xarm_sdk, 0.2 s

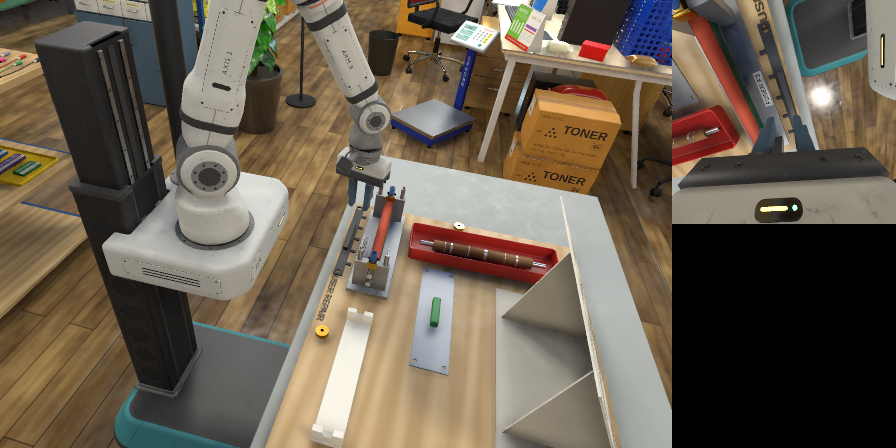R 345 154 114, 1 1 -100, -97 24 -1, 25. Base. Camera 439 -695 733, -13 77 -63, 97 23 7
arm.set_servo_cartesian([344.9, 153.8, 113.6, -179.6, 0.6, -103.8])
arm.set_gripper_position(191)
base.move(0.0, 0.0, 0.0)

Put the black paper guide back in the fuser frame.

arm.set_servo_cartesian([335.9, 142.0, 76.4, -179.8, 0.2, -93.3])
